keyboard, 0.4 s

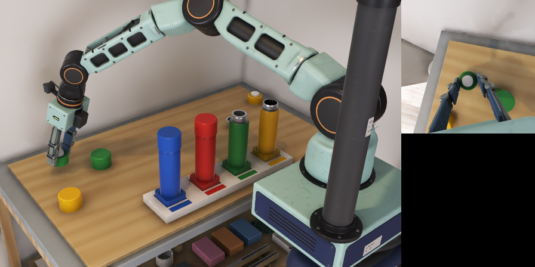R -367 789 1194, -29 95 13, 42 0 91, 47. Base. Camera 864, 1 52 86, 100 -1 0

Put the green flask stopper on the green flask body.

> d95 r50 w14 k1 q7 l1 x8
